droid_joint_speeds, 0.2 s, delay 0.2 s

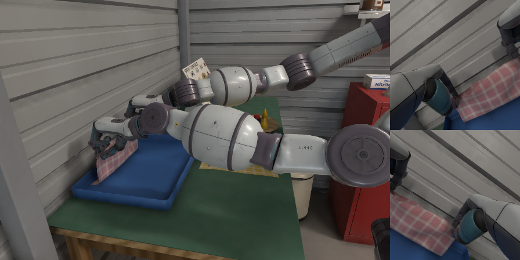R joints 76 6 -58 49 -8 -39 64, 1055 12 928, 52 0 -85, 85 0 52, 0, tips 21 50 152, 25 69 154, 9 56 79. L joints 65 17 -28 58 7 -32 26, 1051 230 926, 51 1 -86, -86 0 -51, 0, tips 22 -49 151, 25 -71 153, 9 -56 79. Torso joints 517. Base. Camera 594 848 1290, 23 -89 -38, -97 -24 -3

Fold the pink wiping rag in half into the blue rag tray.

[-0.11, 0.10, -0.01, 0.27, 0.23, -0.24, -0.12, 1.00, 0.000, 0.000, 0.000, 0.000, 0.000, 0.000, 0.000, 0.000, 0.000, -0.11, 0.08, -0.04, 0.22, 0.15, -0.31, -0.03, 1.00, 0.000, 0.000, 0.000, 0.000, 0.000, 0.000, 0.000, 0.000, 0.000, -0.005, 0.000, 0.000, 0.00]
